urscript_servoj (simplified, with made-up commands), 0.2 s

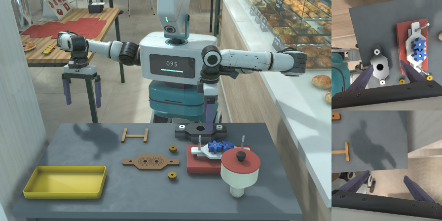R joints 146 80 -121 127 -73 98 -138, 343 -340 94, 14 1 -99, 8 -100 0, 128. L joints 120 53 -94 123 -64 97 -3, 342 203 103, 1 0 -100, 96 27 1, 100. Torso joints 193. Base. Camera 1384 386 788, -81 -27 -52, -31 95 -3
right: servoj([2.5451, 1.3944, -2.1067, 2.2179, -1.2799, 1.7142, -2.4104])
right: rq_move(0)
left: servoj([2.0888, 0.9244, -1.6328, 2.1463, -1.1257, 1.6962, -0.0601])
left: rq_move(57)
set_torso([0.193])
set_base([0.000, 0.000, 0.0000])

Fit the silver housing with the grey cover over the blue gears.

right: servoj([2.5447, 1.3933, -2.1068, 2.2177, -1.2803, 1.7135, -2.4100])
left: servoj([2.0938, 0.9288, -1.6501, 2.2485, -1.1117, 1.6410, 0.0245])
set_base([0.000, 0.000, 0.0001])
